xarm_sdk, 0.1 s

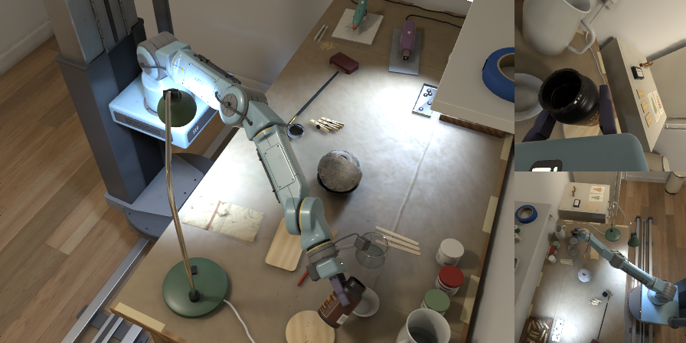R 829 -461 129, 74 -57 -35, -8 -59 80, 56. Base. Camera 908 -967 1100, -31 57 -76, 89 46 -2
arm.set_servo_cartesian([829.1, -461.2, 129.2, 113.4, -28.8, 40.6])
arm.set_gripper_position(657)
base.move(0.0, 0.0, 0.0)

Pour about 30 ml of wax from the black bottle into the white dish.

arm.set_servo_cartesian([829.0, -461.1, 129.6, 113.4, -28.8, 40.6])
arm.set_gripper_position(589)
base.move(0.0, 0.1, 0.0)
